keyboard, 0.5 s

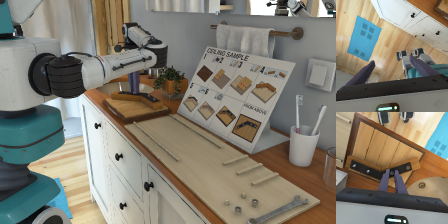R -155 366 1230, 0 100 0, -72 0 69, 19. L -649 216 1182, 1 100 0, 90 0 -43, 128. Base. Camera 439, 0 36 93, 100 1 0

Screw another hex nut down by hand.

R> q30 x3
